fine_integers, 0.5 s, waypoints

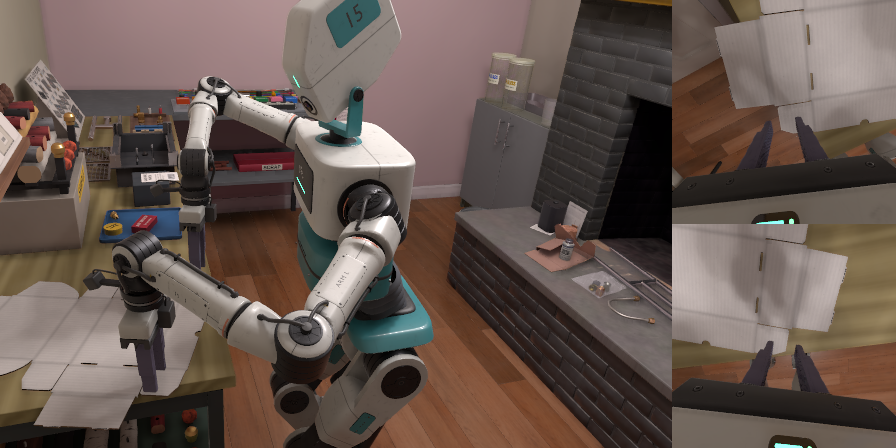R 378 -70 881, 1 6 -100, -22 -97 -6, 40. L 463 284 866, -2 -7 -100, -23 -97 7, 43. Base. Camera 378 1107 1559, -25 -87 -43, -97 24 7
37805,-7018,88061,-30635,3451,-25,3950,46297,28383,86571,30529,-3623,-209,4255,0,0,0

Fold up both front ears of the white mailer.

37829,-6856,82954,-30556,3594,-61,3950,46305,28149,83006,30529,-3632,-30,4036,-2,2,3
